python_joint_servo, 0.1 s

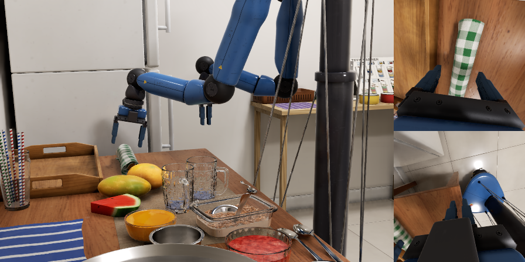R joints -10 -6 117 1 -111 66, 386 -159 872, 0 1 -100, -83 -56 -1, 16. L joints -10 16 84 -8 -92 133, 567 160 846, 18 12 -98, -81 -55 -21, 83. Torso joints 716. Base. Camera -227 1548 1176, 35 -92 -18, -94 -35 -2
right.servo_j([-0.176, -0.099, 2.037, 0.009, -1.933, 1.159])
right.gripper.move(0.016)
left.servo_j([-0.181, 0.283, 1.472, -0.147, -1.599, 2.330])
left.gripper.move(0.083)
torso.move(0.716)
base.move(0.000, 0.000, 0.000)

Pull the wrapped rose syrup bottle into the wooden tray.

right.servo_j([-0.176, -0.098, 2.035, 0.009, -1.932, 1.159])
left.servo_j([-0.198, 0.259, 1.503, -0.170, -1.592, 2.343])
